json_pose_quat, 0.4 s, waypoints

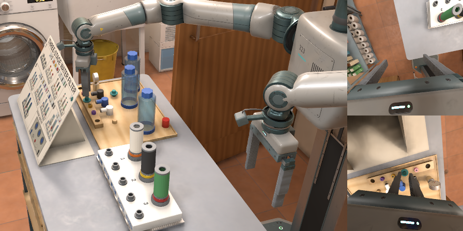R 724 -534 69, -1 1 -100, -35 -94 0, 27. L 468 352 307, 0 0 -100, 0 -100 0, 128. Base. Camera 1021 1113 1110, -31 -76 -57, -94 34 6
{"right": {"position": [0.724, -0.534, 0.069], "rotation": [0.003, -0.984, 0.178, 0.005], "gripper": 0.027}, "left": {"position": [0.468, 0.352, 0.307], "rotation": [0.000, 1.000, 0.000, -0.001], "gripper": 0.128}, "base": [0.000, 0.000, 0.000]}

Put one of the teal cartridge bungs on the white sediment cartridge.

{"right": {"position": [0.724, -0.532, 0.042], "rotation": [0.001, -0.984, 0.179, 0.001]}, "left": {"rotation": [0.000, 1.000, 0.000, 0.000]}}
